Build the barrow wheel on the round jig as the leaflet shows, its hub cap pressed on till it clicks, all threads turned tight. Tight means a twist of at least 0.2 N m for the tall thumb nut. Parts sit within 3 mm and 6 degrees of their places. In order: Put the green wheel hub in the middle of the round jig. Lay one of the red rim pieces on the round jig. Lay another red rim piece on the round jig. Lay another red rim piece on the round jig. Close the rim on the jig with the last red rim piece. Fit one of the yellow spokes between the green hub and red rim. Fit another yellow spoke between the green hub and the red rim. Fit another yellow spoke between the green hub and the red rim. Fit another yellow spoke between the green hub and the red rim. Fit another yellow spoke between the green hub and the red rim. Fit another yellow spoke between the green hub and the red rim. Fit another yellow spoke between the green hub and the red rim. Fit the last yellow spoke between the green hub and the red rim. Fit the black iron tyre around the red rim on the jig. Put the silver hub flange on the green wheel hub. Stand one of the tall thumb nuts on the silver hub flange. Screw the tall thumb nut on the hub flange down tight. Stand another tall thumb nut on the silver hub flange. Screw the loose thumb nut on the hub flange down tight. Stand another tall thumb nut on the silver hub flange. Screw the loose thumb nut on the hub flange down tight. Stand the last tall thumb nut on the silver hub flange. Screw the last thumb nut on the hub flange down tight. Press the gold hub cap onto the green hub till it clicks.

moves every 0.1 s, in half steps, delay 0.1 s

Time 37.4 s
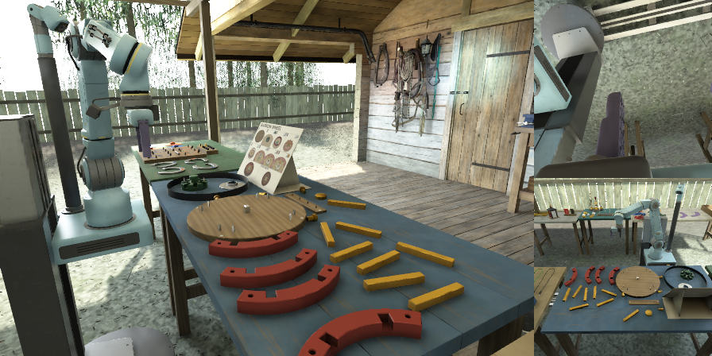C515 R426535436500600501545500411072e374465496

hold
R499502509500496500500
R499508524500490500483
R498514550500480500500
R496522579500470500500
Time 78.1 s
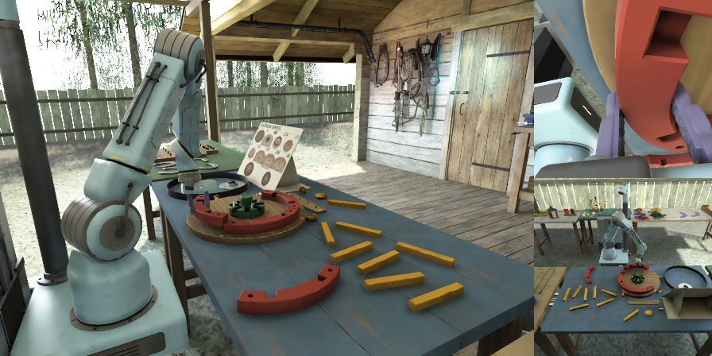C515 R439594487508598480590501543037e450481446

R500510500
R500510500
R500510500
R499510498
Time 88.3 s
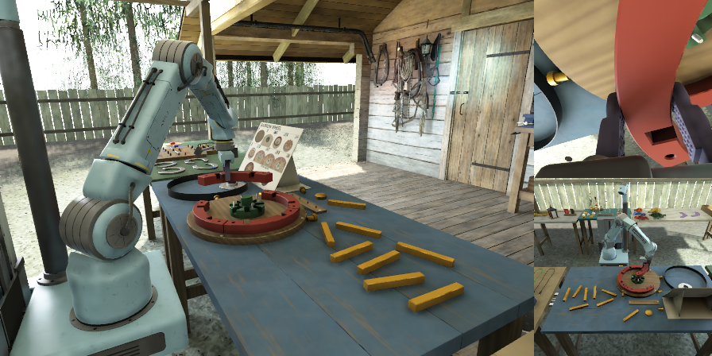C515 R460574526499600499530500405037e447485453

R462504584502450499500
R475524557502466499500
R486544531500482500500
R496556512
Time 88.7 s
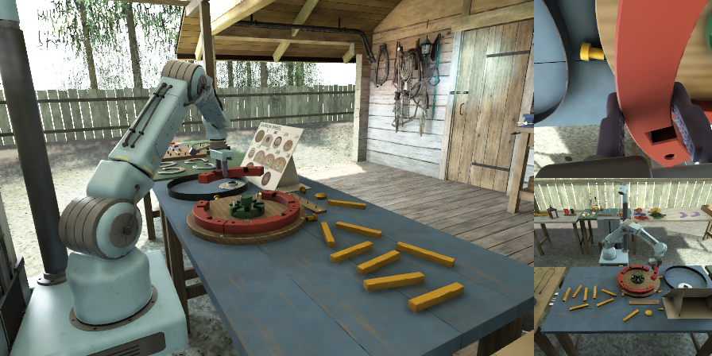C515 R452578542499600500559500419037e446495465

R500560504
R500546500
R499528498
R499512498
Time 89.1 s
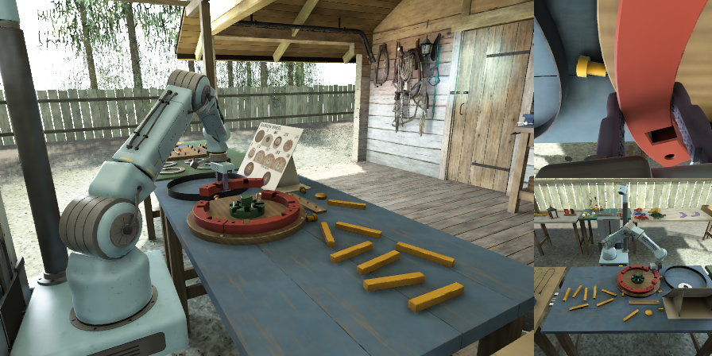C515 R452589543499600499560500420037e448501470

hold
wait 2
R502500499
R501504497502498499500
R501506497
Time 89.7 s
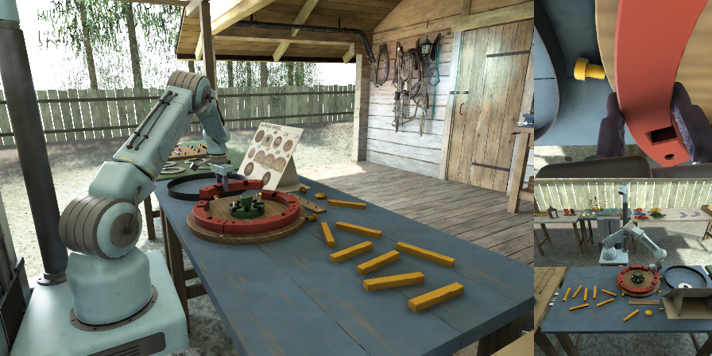C515 R452590543499600500560500420037e448501470

R501508497
R500510500
R500510500
R500508500e509506501
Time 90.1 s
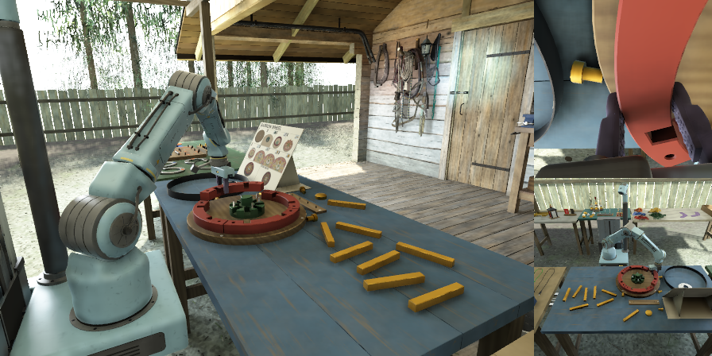C515 R452592542499600500561501420037e448502470

R500510500e510506503
R502510499e503506503
R500510500e500504504
R500510500
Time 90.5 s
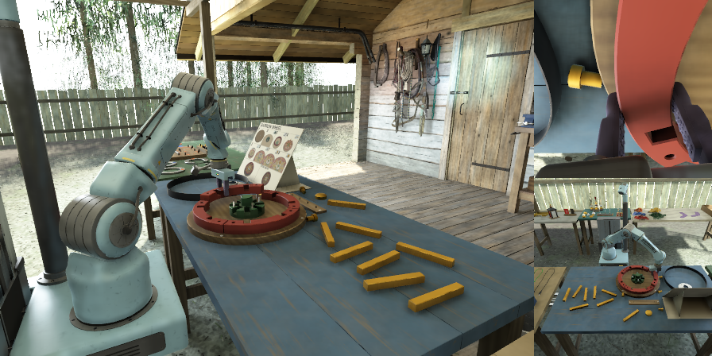C515 R452595542499600500561501420037e450503471

R500510500
R500510500
R500508500
R500510500
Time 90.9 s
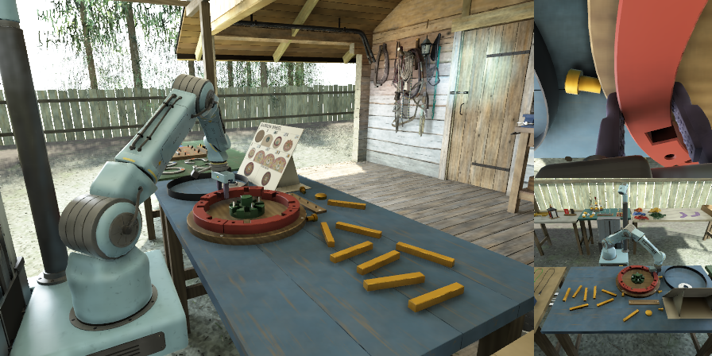C515 R452597542499600500560501420037e450504472

R499510498
R499510498
R502508499
R502506499
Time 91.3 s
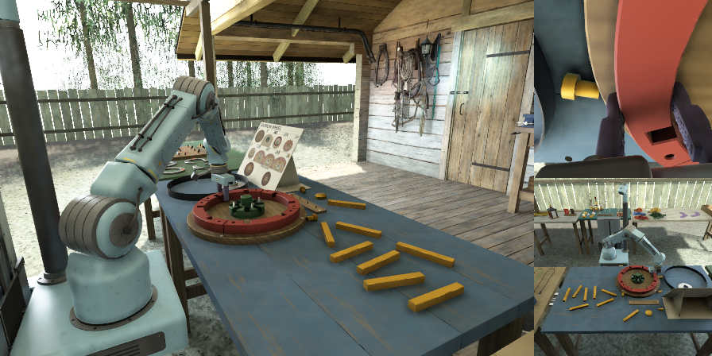C515 R452600542499600500560501420037e450505473

hold
hold
R500500500
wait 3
R500500500500500500510
hold
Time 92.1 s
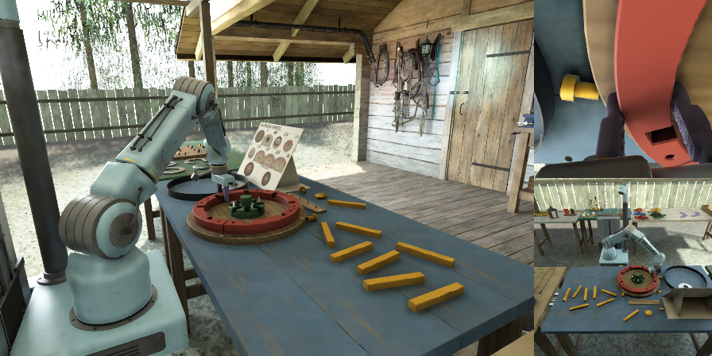C515 R452600542499600500560501420037e450505473

hold
hold
R500496500
R499482503
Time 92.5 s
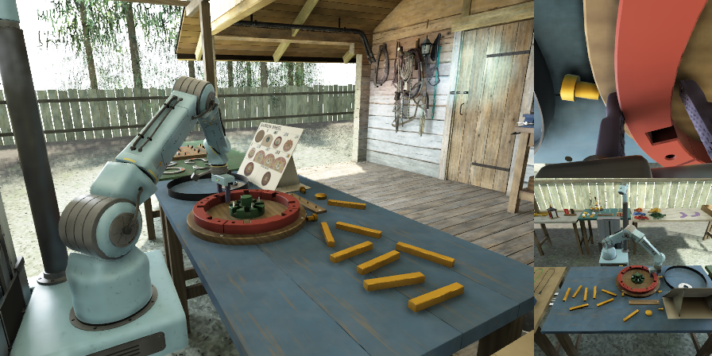C515 R452600542499600500560501420047e450505472

R499460503
R498428501
R509412495500502500486
R527424481500508500500
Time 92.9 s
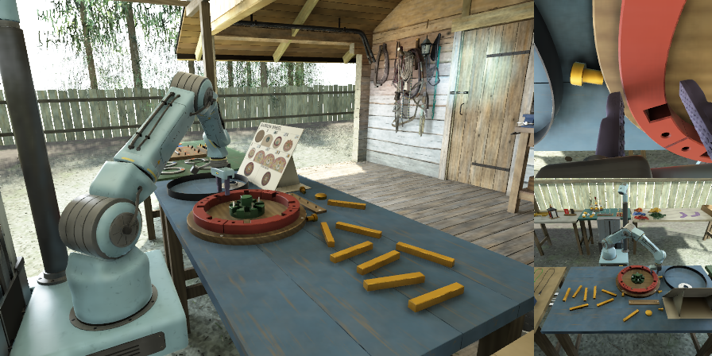C515 R452591542499600500560501420047e449501470

R549450466500514500500
R571476451501522497500
R588494438501528497500
R593504436501528497500
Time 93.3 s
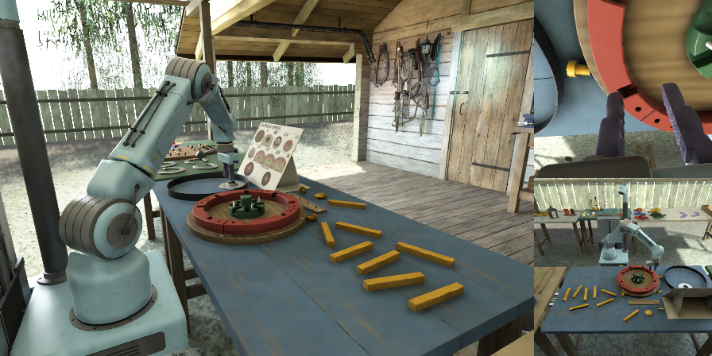C515 R462579535500600501552501414033e451493462

R595506435501530497500
R596504433501530497500
R596504433501530497500
R596504433501530497500
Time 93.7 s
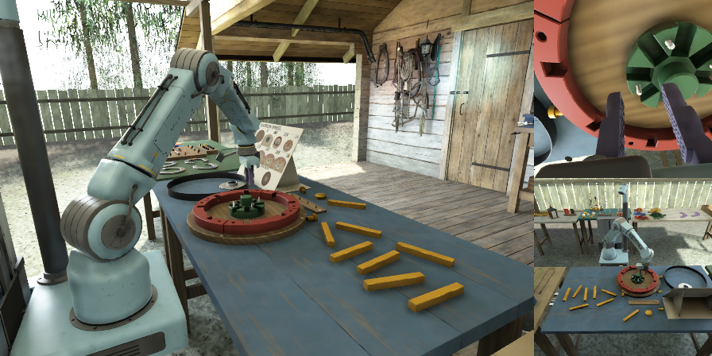C515 R483579521502600502531501405033e457489453

R594504433499530498500e536498467
R596504433499530496500e537502468
R596506433499530496500
R594506433501528497500
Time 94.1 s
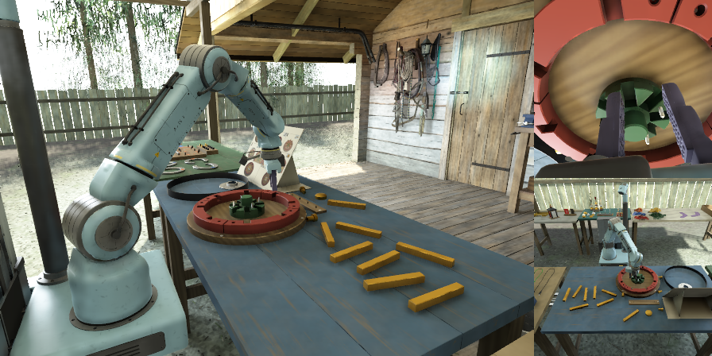C515 R505580507505600501508500400033e465489445

R592504434501528497500
R594504433499530496500
R592504434499530496500
R594506433499528498500
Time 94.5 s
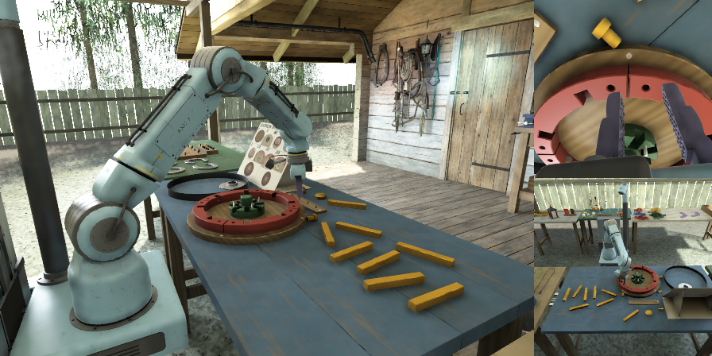C515 R528582490507600499483500401033e475492439

R595504431499530496500
R594506433499530496500
R594504433499528496500
R596506433499528498500
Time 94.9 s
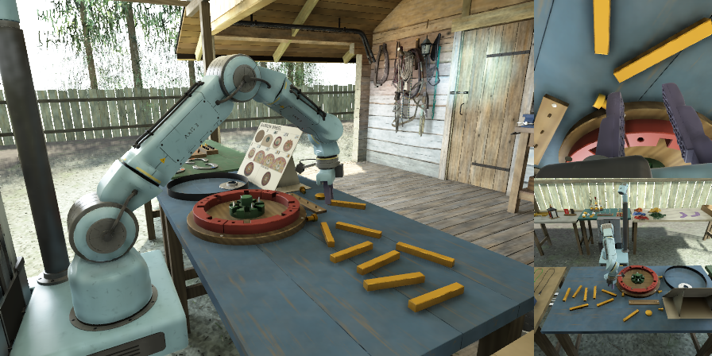C515 R547582477509600497464500407033e482496436

R594506433499530498500
R592504434499530496500
R592504434499528496500
R591508435499528496500
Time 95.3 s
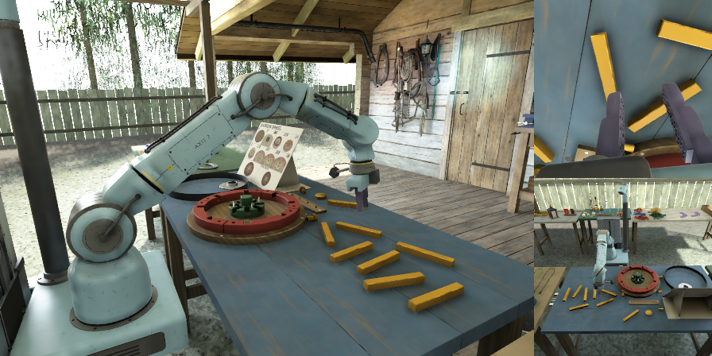C515 R568583463509599494444500417033e493507433

R580514441499526498500
R562524456499520498500
R540532471499512498500
R519528488
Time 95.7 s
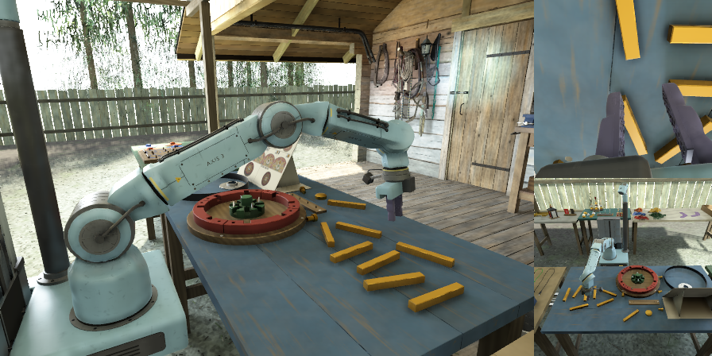C515 R585587450509599491429500429033e504522429

R505518496
R500508500
hold
hold
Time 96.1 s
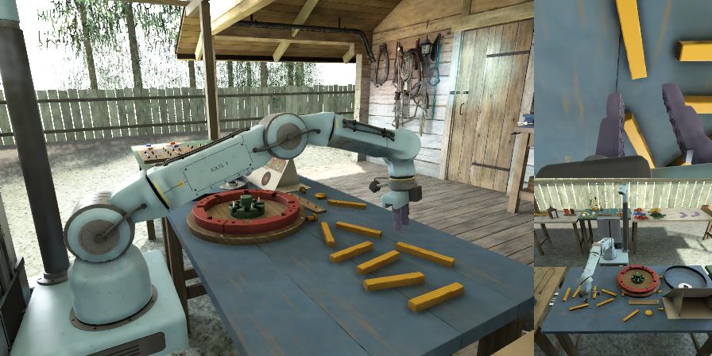C515 R588591448509599491428500431033e506527428

R506508493
R513520484498502501500
R521532472
R526540468
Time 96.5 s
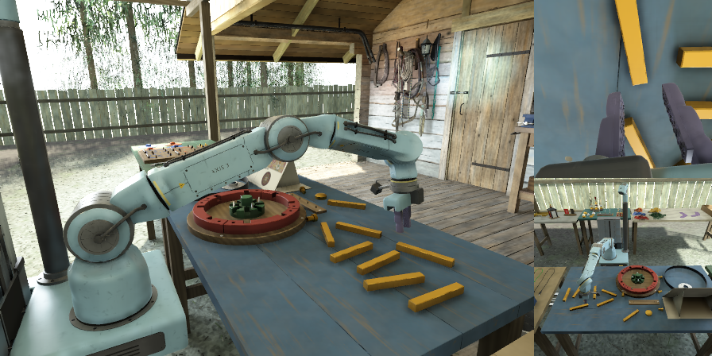C515 R589593447509599490427500431033e508529428

R519542471
R510540481
R503530490
R500524496500502500467
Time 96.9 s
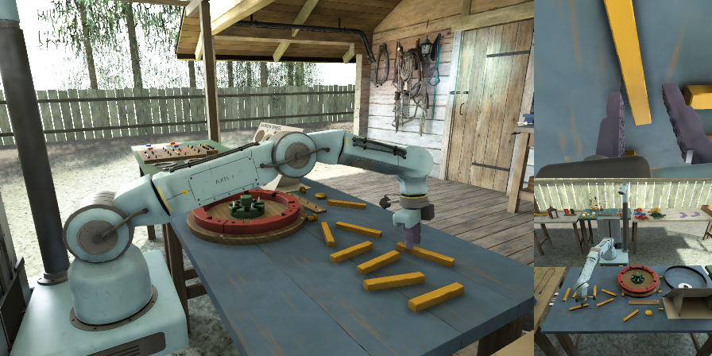C515 R593603441509599490427500431033e511537425

R499514498
hold
hold
hold
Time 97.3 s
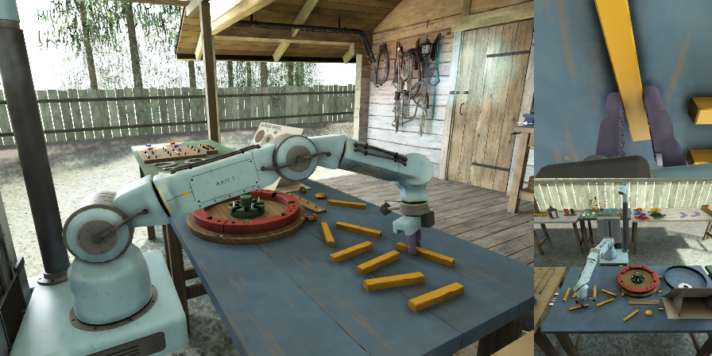C515 R593605440509599490427500432017e511538425

hold
R500496500
R500482500
R498466501500498500500
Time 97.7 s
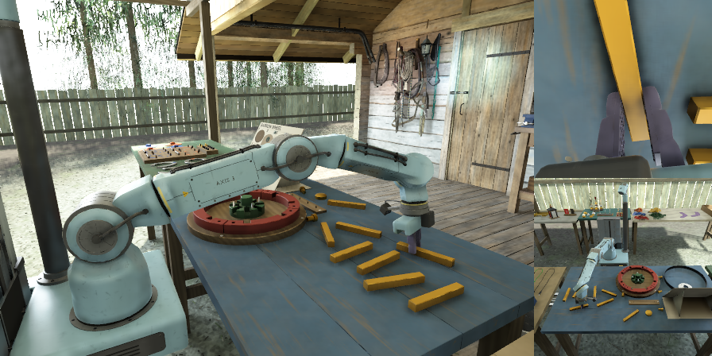C515 R593605440509599490427500432017e511538425

R484452513500494500500
R465446526500492500500
R444454543500486500500e460410513
R426472557498480501500e451410517
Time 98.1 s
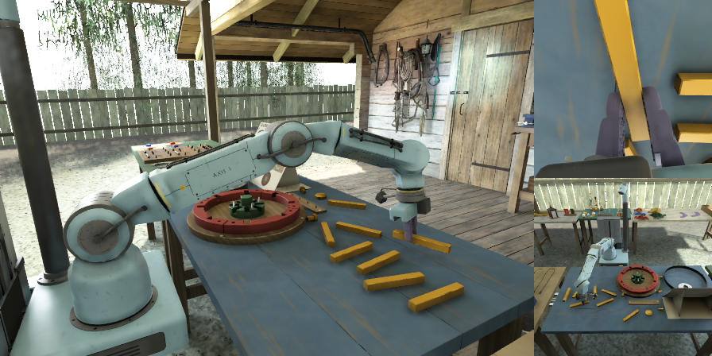C515 R588594444510599491430500429017e505523427

R414482566498476501500
R409486570500476500500
R408486568500476500500
R406486569500476500500
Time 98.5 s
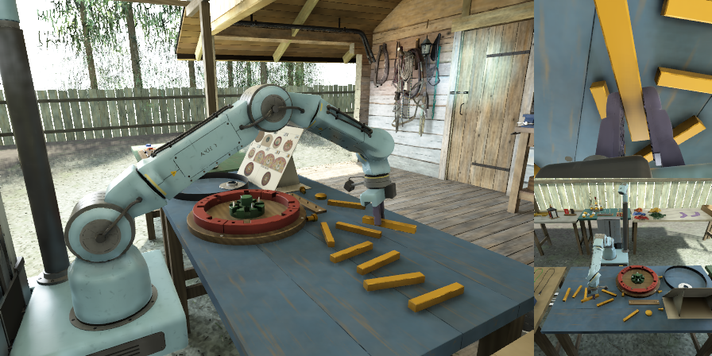C515 R569590458512599492444500417017e493506432

R409486570501476502500
R409486570501476502500
R409486570498476501500
R407486570498474501500
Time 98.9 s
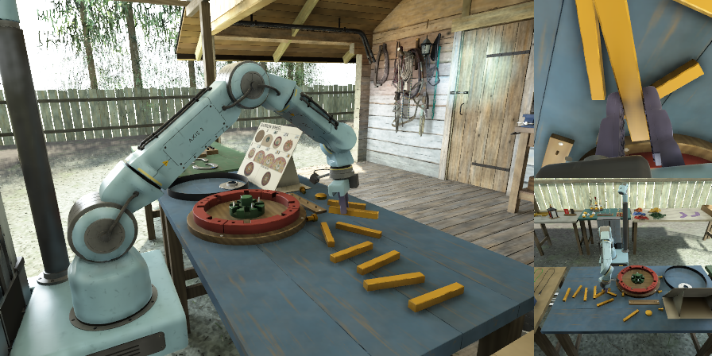C515 R551588472512599494458500409017e484498436

R409488570500474500500
R408488568500476500500
R408486568501476502500
R409486570501476502500
